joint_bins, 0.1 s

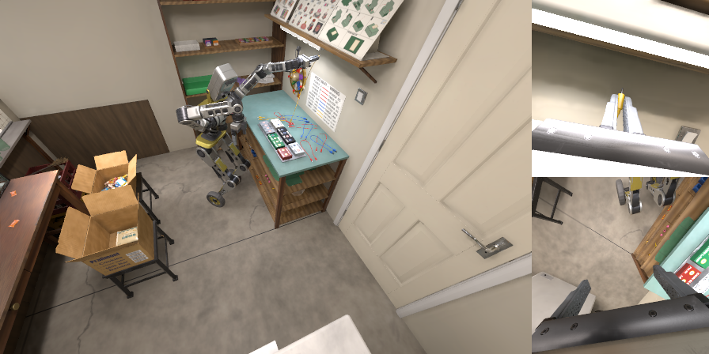R joints -16 134 38 99 -45 96 -147, 370 -283 1109, 0 0 -100, 0 100 0, 110. L joints 141 31 -121 60 -143 69 72, 619 418 1401, 69 72 13, 72 -69 1, 11. Torso joints 315. Base. Camera 919 -1181 1882, -26 63 -73, 92 40 2

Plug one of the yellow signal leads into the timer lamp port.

128 128 128 128 128 128 128 255 128 128 128 128 128 128 128 0 128 128 128 128
